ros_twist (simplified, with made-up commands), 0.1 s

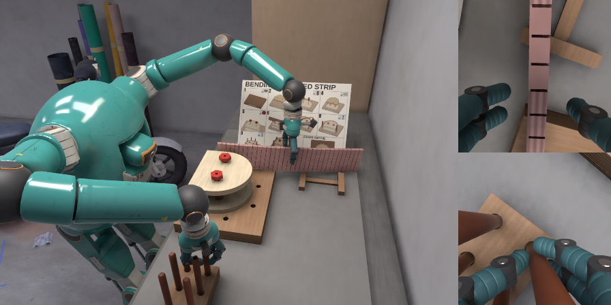R 449 -284 103, -5 24 -97, 76 64 12, 5, tips 0 -12 145, 12 7 146, -12 13 147. L 605 208 110, 0 0 -100, 27 -96 0, 50, tips 0 37 146, 12 -29 147, -12 -32 147. Base. Camera 675 -774 739, -24 81 -53, 97 25 -6

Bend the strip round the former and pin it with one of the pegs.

right_twist: {linear: {x: 0.000, y: 0.000, z: 0.000}, angular: {x: 0.00, y: 0.00, z: 0.00}}
right_gripper: {position: 0.000}
right_thumb: {thumb_x: 0.000, thumb_y: 0.000, thumb_z: 0.000}
right_index: {index_x: 0.000, index_y: 0.000, index_z: 0.000}
right_middle: {middle_x: 0.000, middle_y: 0.000, middle_z: 0.000}
left_twist: {linear: {x: 0.000, y: 0.000, z: 0.000}, angular: {x: 0.00, y: 0.00, z: 0.00}}
left_gripper: {position: 0.041}
left_thumb: {thumb_x: 0.000, thumb_y: -0.015, thumb_z: 0.000}
left_index: {index_x: 0.000, index_y: 0.015, index_z: 0.000}
left_middle: {middle_x: 0.000, middle_y: 0.024, middle_z: 0.000}
cmd_vel: {linear: {x: 0.000, y: 0.000}, angular: {z: 0.00}}
